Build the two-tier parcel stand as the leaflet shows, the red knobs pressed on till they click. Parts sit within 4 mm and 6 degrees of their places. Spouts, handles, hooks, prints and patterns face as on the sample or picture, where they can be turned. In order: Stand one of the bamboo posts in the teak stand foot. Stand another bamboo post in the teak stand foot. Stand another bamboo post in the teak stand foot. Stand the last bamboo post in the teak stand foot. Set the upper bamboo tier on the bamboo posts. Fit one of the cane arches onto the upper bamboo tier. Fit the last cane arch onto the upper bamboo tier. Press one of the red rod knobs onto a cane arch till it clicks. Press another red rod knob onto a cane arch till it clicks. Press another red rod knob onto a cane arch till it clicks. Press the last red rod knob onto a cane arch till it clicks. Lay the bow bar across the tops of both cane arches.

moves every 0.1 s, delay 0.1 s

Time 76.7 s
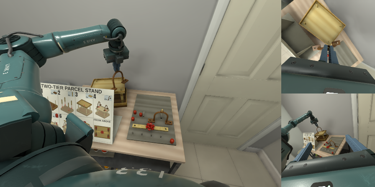C540 R592550266451507587587512548110e585607186 L463570387479593530583500556007e412528330 E534540

L459500516500482500500
L459500516500481500500
L459500515500481501500
L460500514500482501500
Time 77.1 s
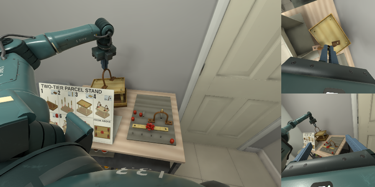C540 R592551266451507587587512548110e585607186 L445570394472593523563500577007e409529328 E534540

L461500515501482500500
L463500514501483500500
L471503510500486501500
L480507507500490501500
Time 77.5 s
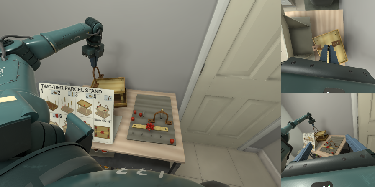C540 R592551266451507587587512548110e585607186 L427570400467593515540500592007e409529328 E534540

L489512504
L494514502500499500500
L497509501
hold
